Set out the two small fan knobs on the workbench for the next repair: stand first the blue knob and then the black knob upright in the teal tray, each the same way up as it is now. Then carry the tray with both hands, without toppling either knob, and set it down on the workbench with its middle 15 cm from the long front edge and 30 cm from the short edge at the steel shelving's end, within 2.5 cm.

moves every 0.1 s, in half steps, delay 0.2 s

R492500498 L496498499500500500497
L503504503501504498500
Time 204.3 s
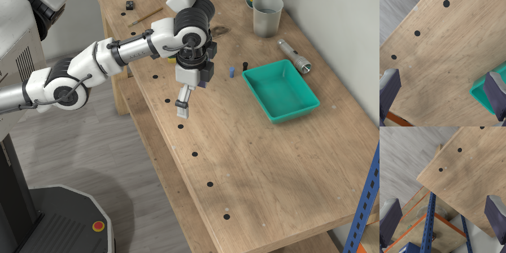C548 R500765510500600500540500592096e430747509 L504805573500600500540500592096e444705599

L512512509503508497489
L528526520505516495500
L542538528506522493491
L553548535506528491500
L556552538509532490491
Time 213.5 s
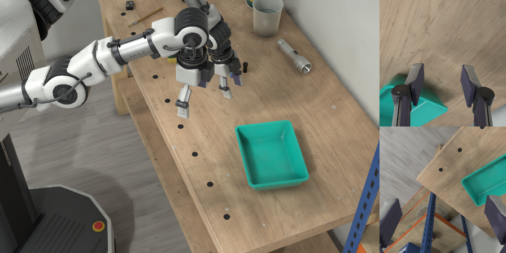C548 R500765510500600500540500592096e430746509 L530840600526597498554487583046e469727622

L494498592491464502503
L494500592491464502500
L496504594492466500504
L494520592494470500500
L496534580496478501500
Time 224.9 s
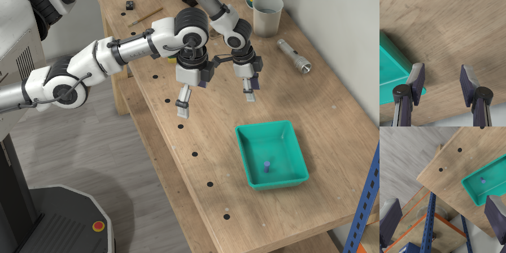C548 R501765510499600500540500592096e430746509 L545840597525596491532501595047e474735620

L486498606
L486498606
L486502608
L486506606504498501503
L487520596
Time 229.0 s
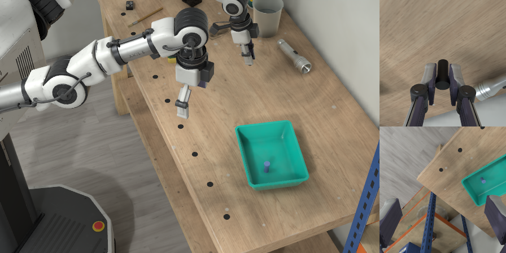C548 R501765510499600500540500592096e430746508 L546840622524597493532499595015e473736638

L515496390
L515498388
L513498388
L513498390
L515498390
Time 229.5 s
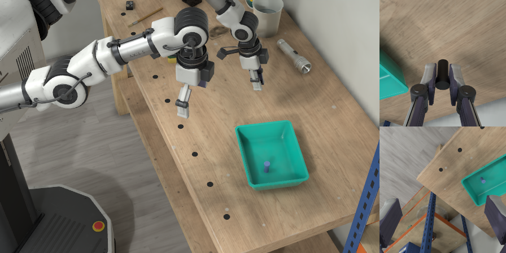C548 R500765510500600500540500592096e430747509 L551840594524597493532499595015e476740612

L515498388
L515500390
L514506394
L513512404
L509516426
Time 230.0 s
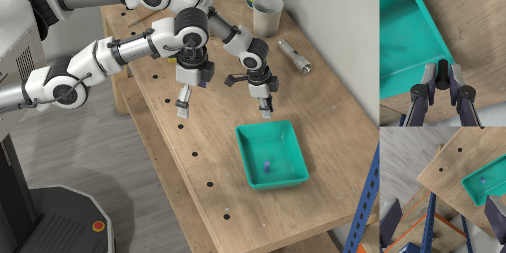C548 R500765510500600500540500592096e430746509 L556840565524597493532499595015e476752592

L504516453
L499510479
hold
L496498501
hold
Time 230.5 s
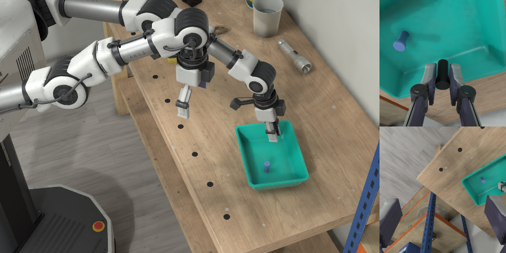C548 R501765510499600500540500592096e430746509 L558844551524597492532500595015e476763585

L496500501
L496512501
L496528501
L496544501
L496552501
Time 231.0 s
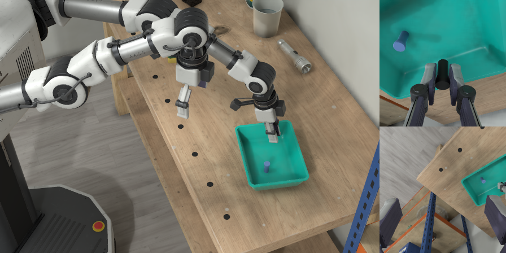C548 R500765510500600500540500592096e430746509 L558846551524597492532500595015e477765585

L494552500
L494542498
L494526498
L494516500
L494506500
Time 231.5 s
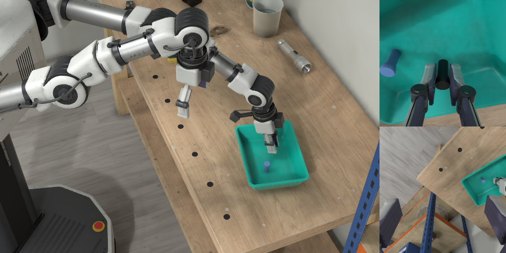C548 R501765510500600500540500592096e430746509 L558858551524597492532500595015e478775584

L496502501500500500523
L496498501
hold
hold
hold
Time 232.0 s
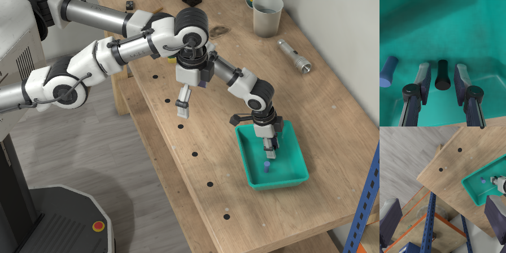C548 R501765510500600500540500592096e430746509 L559860551524597492532500595039e478776584

hold
L494478500
L493458502
L493434504498498501500
L491420512497494505500
L489430526491486512500
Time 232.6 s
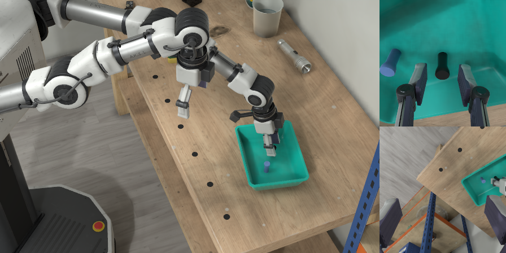C548 R501765510499600500540500592096e430746509 L558853551524597492531500595039e477769585

L485456542487480517500
L483480549486476523500
L483492549486474523500
L483498549484474523500
L483496549484474523500
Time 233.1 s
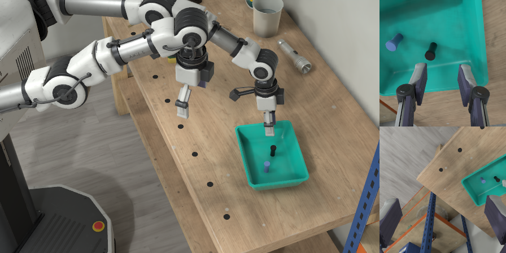C548 R500765510499600500540500592096e430746509 L556843561512598484513514598039e479760594

L483494547486476523500
L484496543486478521500
L487498532490482516500
L490498522493488511500
L491498510
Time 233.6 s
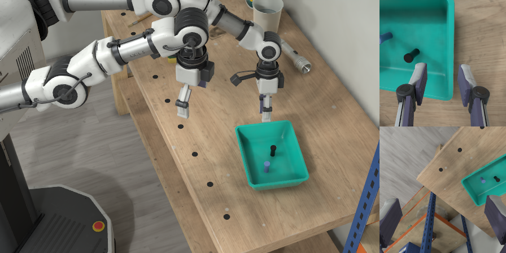C548 R501765510500600500540500592096e430746509 L553842573499596472489528595039e482759604

hold
L494496498500500500500
hold
L496498501
R495508505502502499500
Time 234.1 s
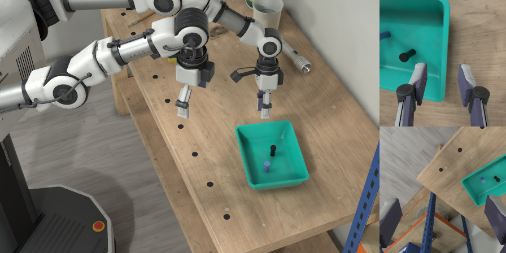C548 R500765510500600500540500592096e430746509 L552842574497596471486529595039e482759606

R505522514511504497500
R521542528522510494500
R536560545536516491500
R548572562548526490500e508520492
R559582575560540493500e504514493
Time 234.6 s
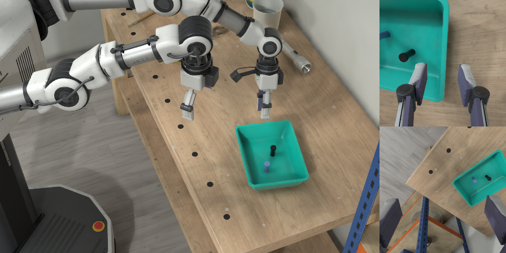C548 R506773516503599514546486588096e431750508 L552842574497596471486529595039e482759606

R567582582571554496500e506520491
R576578580579570500500e513534489
R583574561584584510500
R586574535586596519500
R586584502586608527500
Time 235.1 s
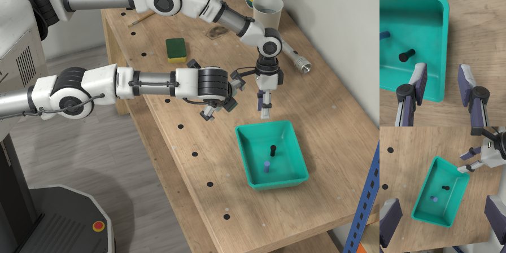C548 R525794536524575562580448531096e433756506 L552843574497596471486529595039e482759606

R577594469580612535500
R560608439574612542500
R537622421565606544500
R515626413555598543500
R496622414543588540500
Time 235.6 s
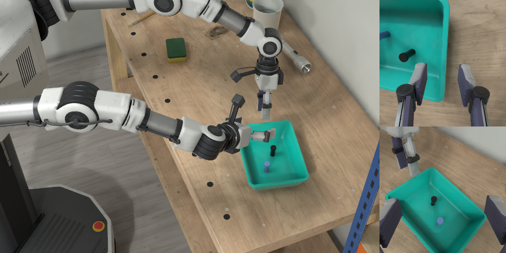C548 R544820528567546558568493427096e434764504 L552842574497596471486529595039e482759606

R480606426532572535500
R474580448522552526500
R478550467512534518500
R487520486
hold
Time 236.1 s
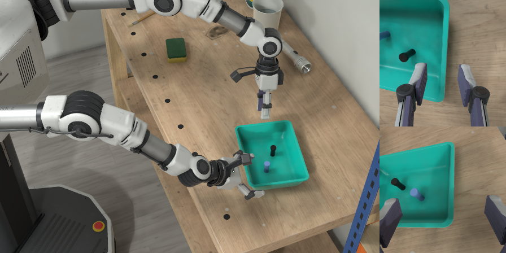C548 R542844512578555530516529406096e435768503 L552842574497596471486529595039e482759606

R492498500
hold
R494498500500500500488 L496498499
R496502501 L497508495
R497506503500500500472 L496522493
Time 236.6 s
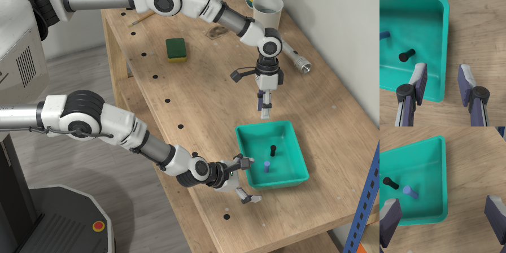C548 R542845511578556528514529405093e435768504 L552843574497596471486529595039e482759606

R501510504 L497532489
R505510505501500498477 L497536487
R505514505 L495536488
R507516506500500500486 L494532490
R508520508 L494526492
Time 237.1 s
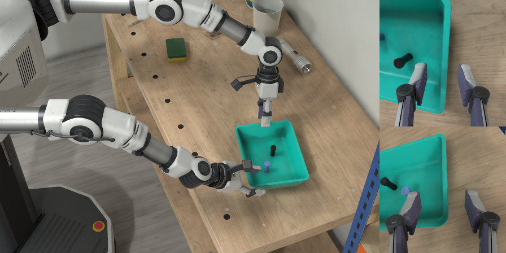C548 R544848513578556528514529405050e435774503 L553851571497596471486528595039e483767603

R511524511 L494520492
R511524511 L495512495
R510520509
R503512505
hold
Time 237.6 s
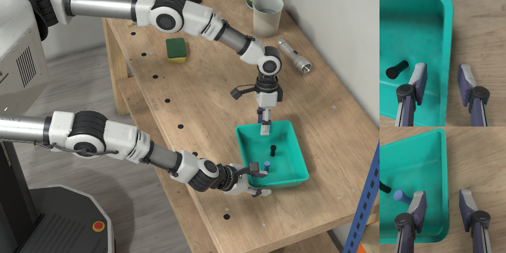C548 R549855515577556528514528405040e435789504 L553856570497596471486529595039e483771602

hold
L494496500
hold
R490496499501500498460 L494498500500498500462
hold
L494496500500500500500
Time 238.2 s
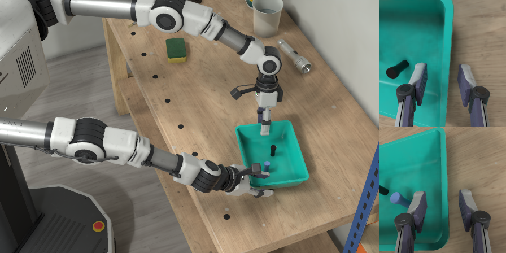C548 R550856516578556528514529405037e435792504 L553856570497596471486529595038e483771602

hold
hold
hold
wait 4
L496496499
hold
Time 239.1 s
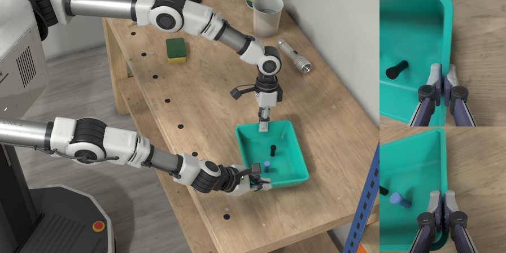C548 R550856516578556529514529405002e435792503 L553856570497596471486529595002e483771602

hold
hold
R489486501 L496486499
R487474501 L494474498
R485460500 L490462499
R479452503500498500500 L481454501500496500500
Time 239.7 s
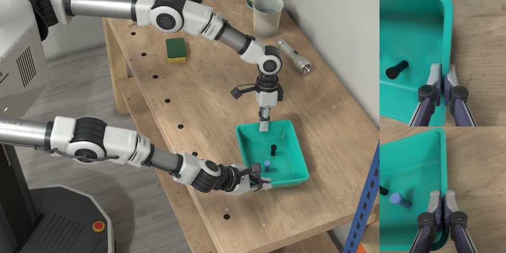C548 R550854515578556528514529405002e435789504 L553854570497596471486528595002e483769602

R469448506502494501500 L468448504500494500500
R461450508502492501500 L453450506500492500500
R452460508500490500500 L440460507500490500500
R447472511500488500500 L431470509499488502500
R447486511502486501500 L425484509499486502500
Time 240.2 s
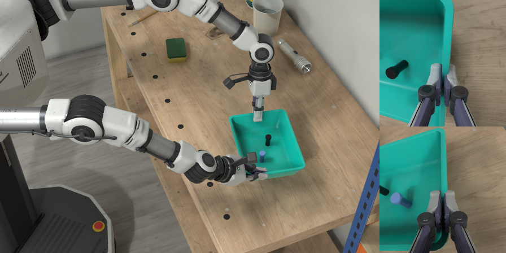C548 R544842516577555532519529406002e435769505 L544843571500596471482529594002e479749605

R448496509500486500500 L426492507501486504500
R450506510500488500500 L428504506501486504500
R450516510500488500500 L430512506501488504500
R456528509501488498500 L436524506499488502500
R461534506501490498500 L446534502499490502500
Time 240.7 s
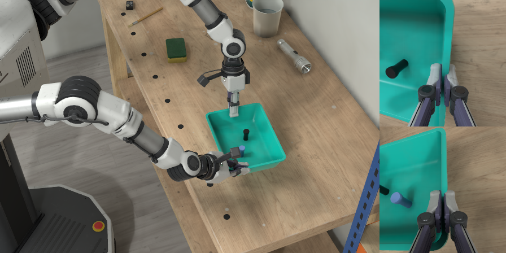C548 R532842519572556540529529409002e433759506 L526843573503596471471529591002e472734608

R472538505 L461538500499492504500
R481536503501496498500 L475536500
R489532501 L485532500
R494524500501498498500 L492524500
R496518501 L494516498
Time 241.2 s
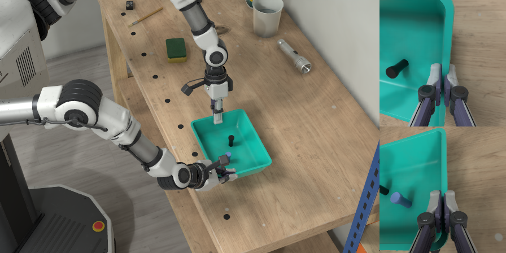C548 R526852520570556544533529410002e434763505 L518852574504596471467528590002e473735607

R496512501 L496512499
R496508501 L497510497
R498506499 L497508497
hold
R496502501 L496500499499498502500
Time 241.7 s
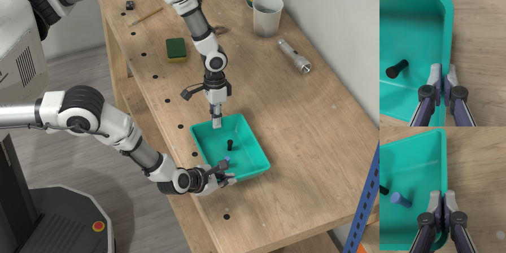C548 R526855520570556544534529410002e435766504 L517856574504596471467528590002e474738606

hold
hold
R496500501500498500534 L498500499499498502534
hold
R498498499
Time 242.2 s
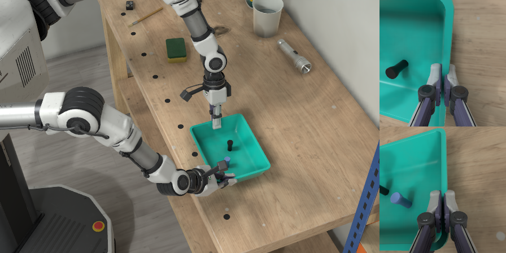C548 R525856520570555545534529411007e435766504 L517856574504596471466528590004e474738606

hold
R495494497 L496494499
R487486493 L495482503
R483476487 L496470507
R476464481 L494454513
